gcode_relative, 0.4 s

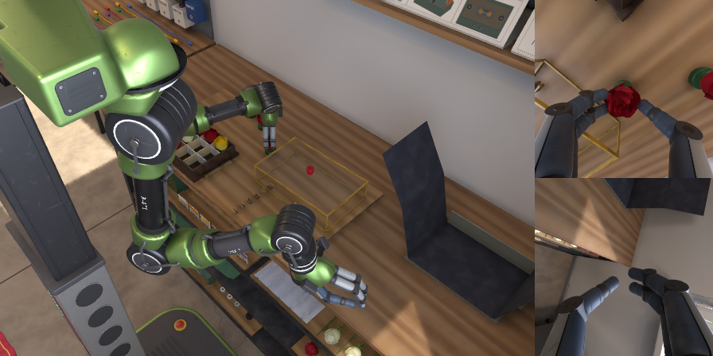R 281 -537 246, 42 -66 -62, 33 -52 79, 13, tips 0 -15 146, 12 14 146, -12 14 147. L 635 111 76, 0 0 -100, 72 69 0, 39, tips 0 28 145, 12 -29 147, -12 -27 146. Base. Camera -203 -835 1164, 46 53 -71, 74 -68 -3

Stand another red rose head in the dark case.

T1 G91 G1 X0.0 Y0.0 Z0.0 A0.0 B0.0 C0.0 S12.2
T2 G91 G1 X-42.9 Y39.9 Z55.4 A0.0 B-0.1 C0.5 S24.1
T2 M100 (thumb) 0.0 2.9 0.3
T2 M100 (index) 0.0 -1.4 0.0
T2 M100 (middle) 0.0 -1.9 0.1
